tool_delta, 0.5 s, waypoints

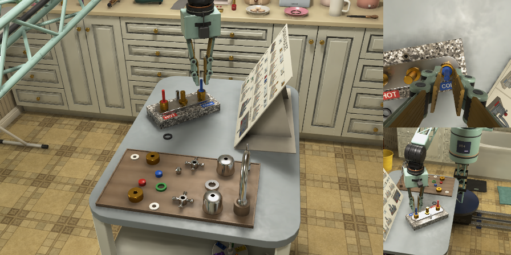R 17 642 1257, 0 100 1, 98 0 19, 20. Base. Camera 765, -1 56 83, 100 3 0

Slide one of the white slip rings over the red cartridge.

R465465419501499501504 B500500500
